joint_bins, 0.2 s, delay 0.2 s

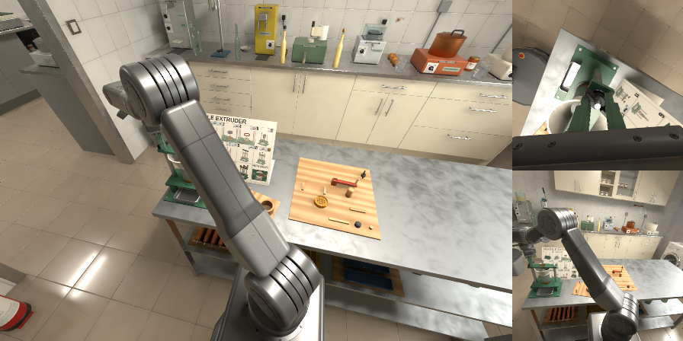R joints -59 52 49 0 79 -65, 457 524 260, 0 0 -100, 83 56 0, 19. Torso joints 538. Base. Head 13 45. Camera -89 22 762, 69 16 -71, 23 -97 0

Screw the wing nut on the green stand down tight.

128 128 128 128 128 193 0 128 128 128 128 128 128
